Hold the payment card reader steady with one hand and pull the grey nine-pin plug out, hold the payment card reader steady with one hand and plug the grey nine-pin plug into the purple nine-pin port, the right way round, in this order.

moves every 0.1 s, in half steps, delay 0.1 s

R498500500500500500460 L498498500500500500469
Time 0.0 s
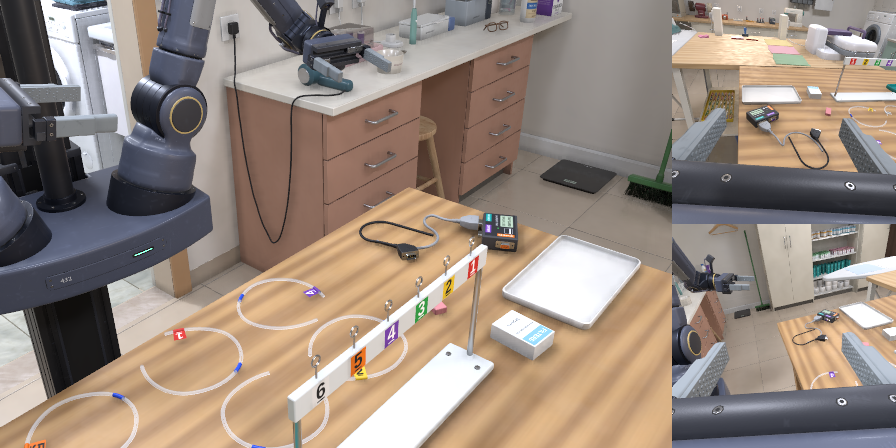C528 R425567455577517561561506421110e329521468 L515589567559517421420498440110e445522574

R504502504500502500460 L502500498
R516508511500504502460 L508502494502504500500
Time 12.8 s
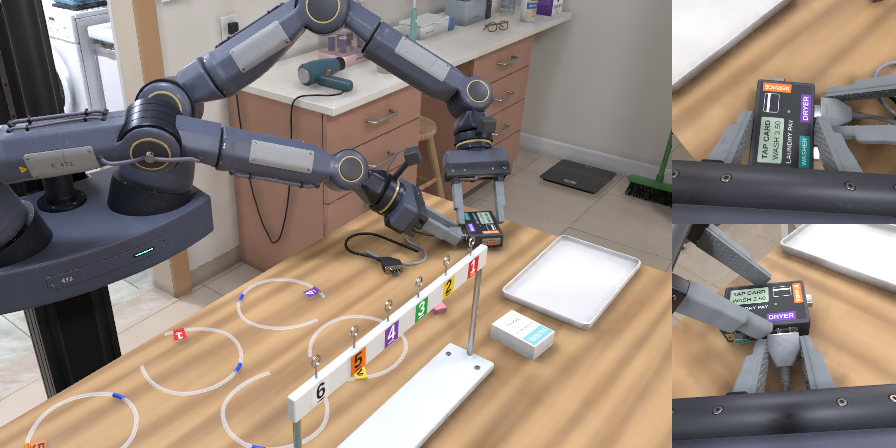C528 R553646509584554500500499400030e429593496 L564643513504577436400504499059e495558564

L470512497501510512500
R504496500 L474512497
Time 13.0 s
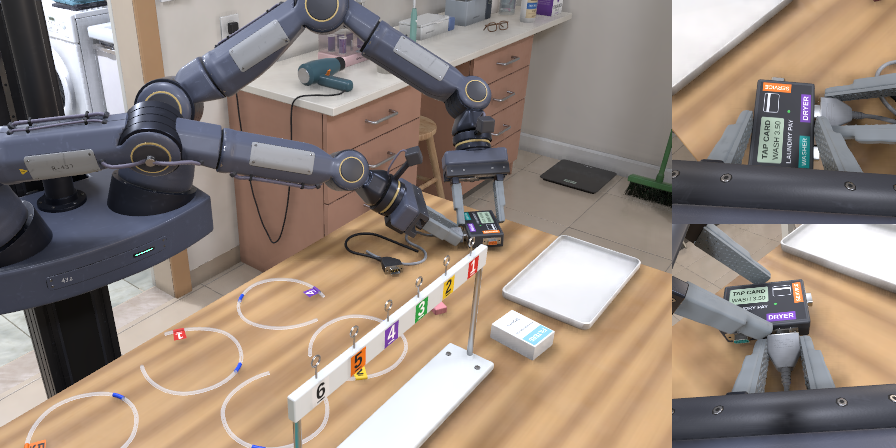C528 R553646509584554500500499400030e429593496 L564642513505577436400506499059e494558564

R498496498 L478512497500508510500
R492496498 L482512497500504508500
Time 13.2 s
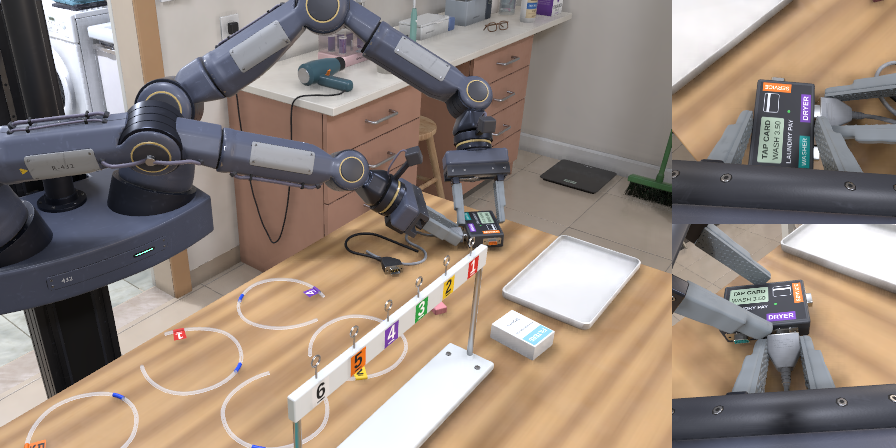C528 R553646509584554500500500400030e429593496 L564643513504577436400504499059e495558564

R490496500 L488510499500500508500
R490496500 L494510500
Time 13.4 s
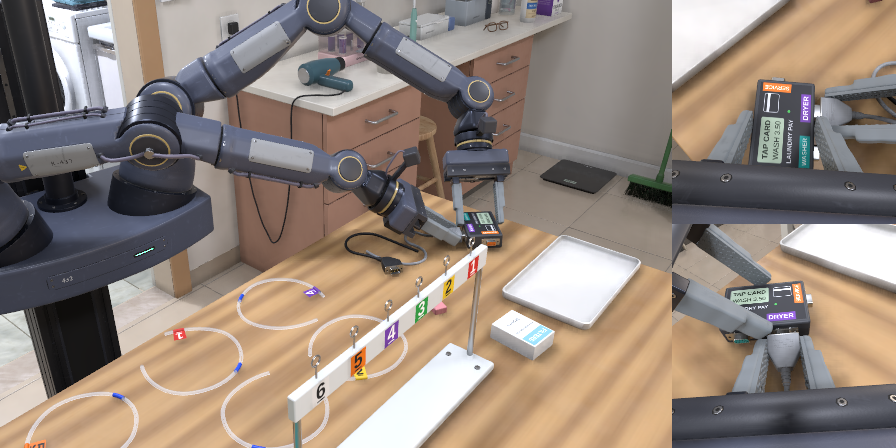C528 R552646509585553500500500400030e429590496 L563643513502577436400502500059e495558564

R490496500
hold
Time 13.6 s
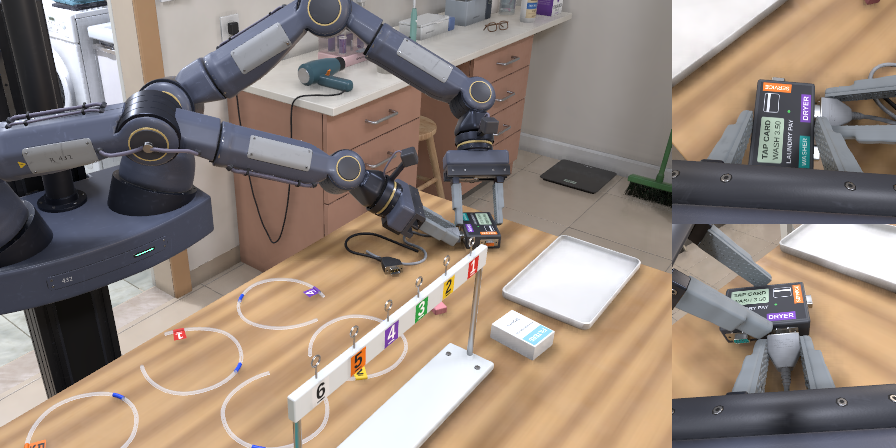C528 R552646509585553500500499400030e428589496 L563643513500577436400500500059e495559563

hold
hold
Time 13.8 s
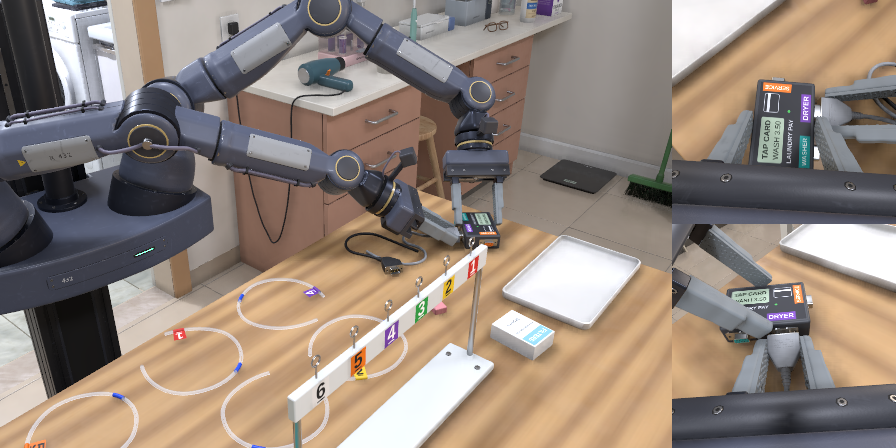C528 R551646509585552500500499400030e428588496 L563643513500577436400500501059e495559563

R496496500 L498504500
R498496500500500500514 L498500500500498500500
R500496500 L498498500
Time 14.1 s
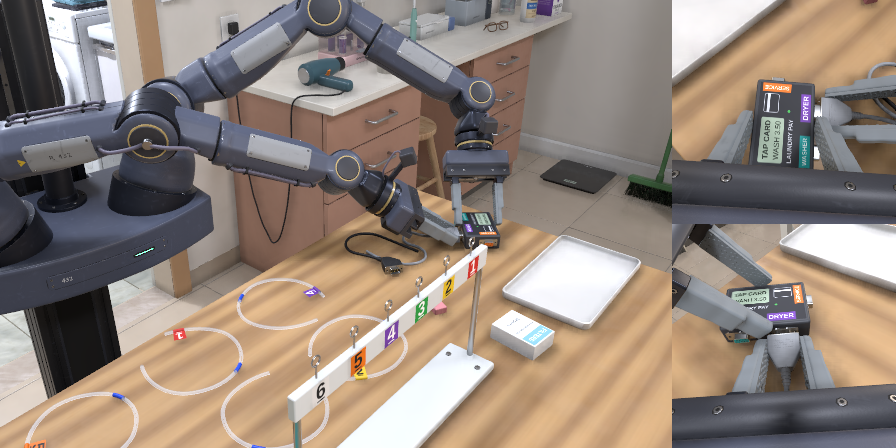C528 R551646509585553500500499400030e428588496 L563643513500577436400500500059e495559563

hold
hold
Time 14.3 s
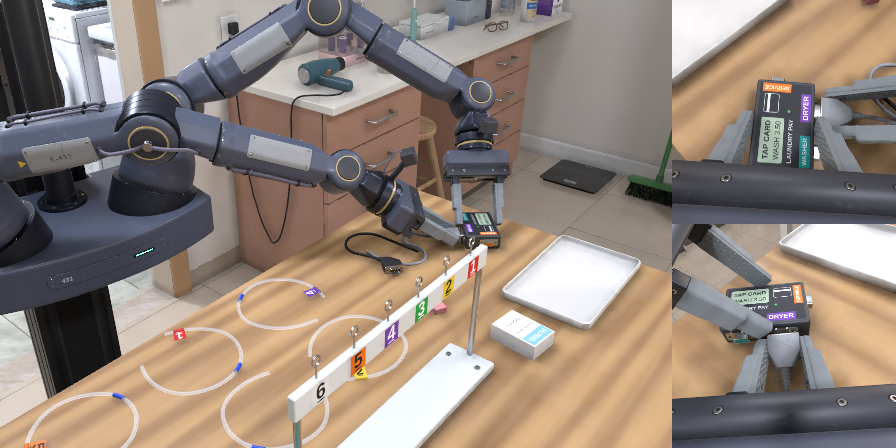C528 R552646509585553500500499400030e428589496 L563643513500577436400500500059e495559563

hold
hold
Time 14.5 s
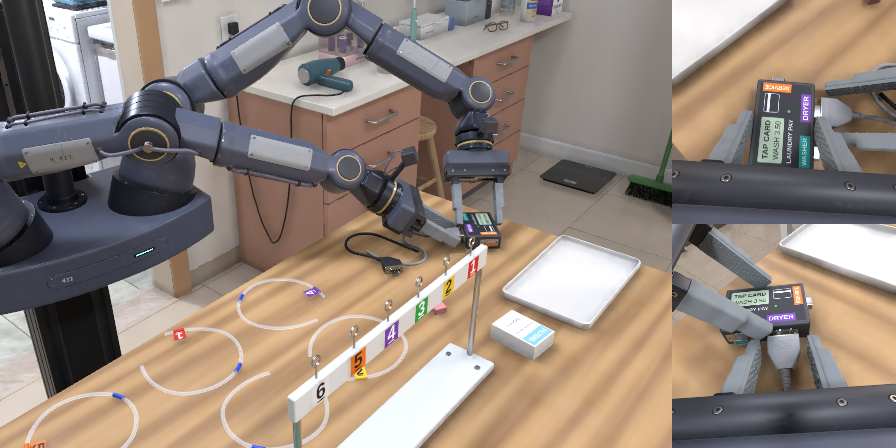C528 R552646509585553500500500400044e428589496 L563643513500577436400500500059e495559563

R494498500
R486492503
R476486503
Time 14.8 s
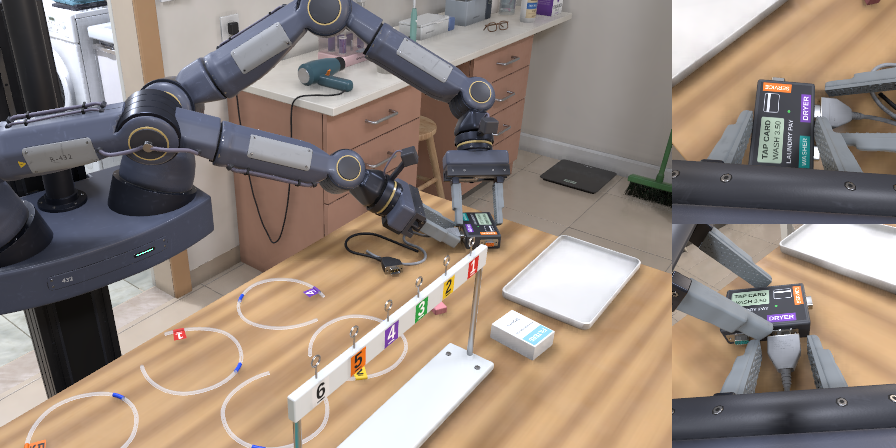C528 R552645509585553500500500400044e428589496 L563643513500577436400500500059e495559563

R460476502
R444468502
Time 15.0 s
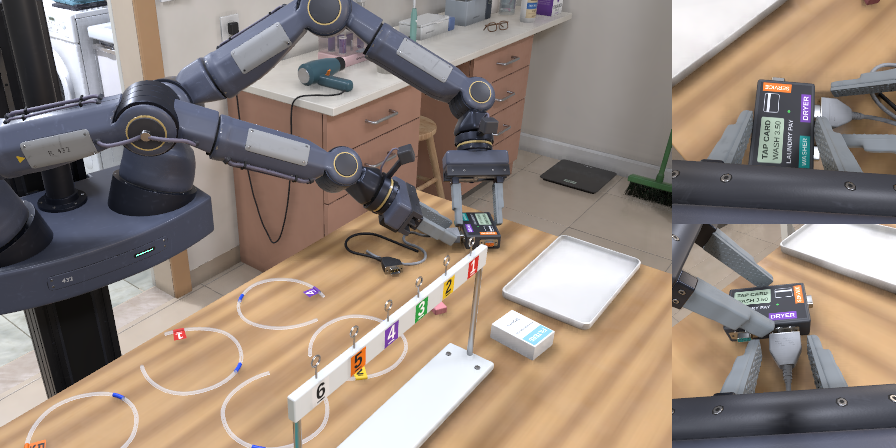C528 R550644509585552500500500400044e427584497 L563643513500577436400500500059e495559564

R430460499 L502498500500504500500
R416456494500500502504 L506498500500508500500
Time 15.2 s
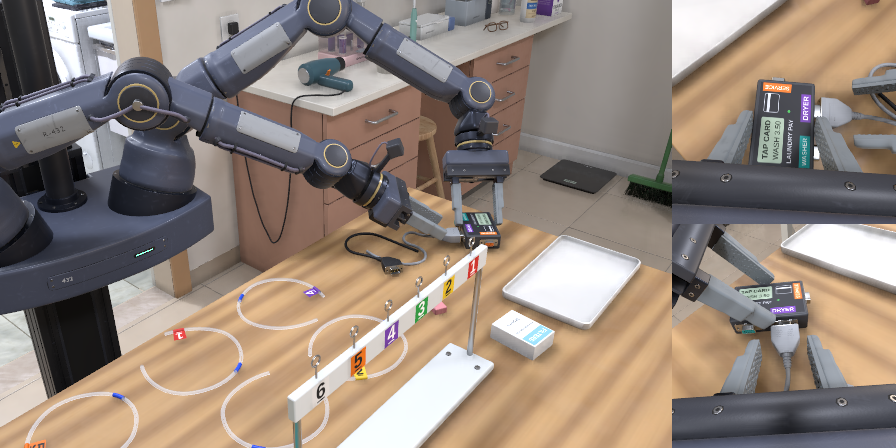C528 R544641509585552500500500400044e424574501 L563643513500577436400500500059e495559564

R405454488 L514498497500510498500
R401456482500500500508e438424555 L518498495500512498500
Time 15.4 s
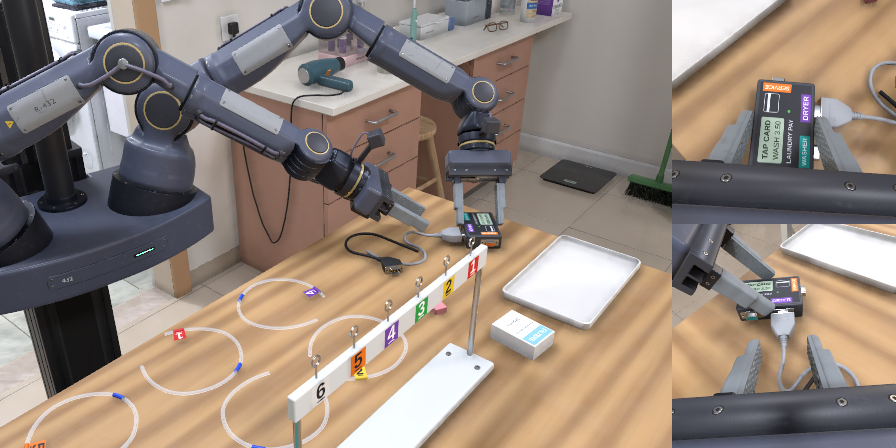C528 R536636509585553500500500400044e418564509 L564643513498577436400500503059e496561563

R397458474e436430545 L520498493500514500500
R397464470500500500506 L520498493500516500500
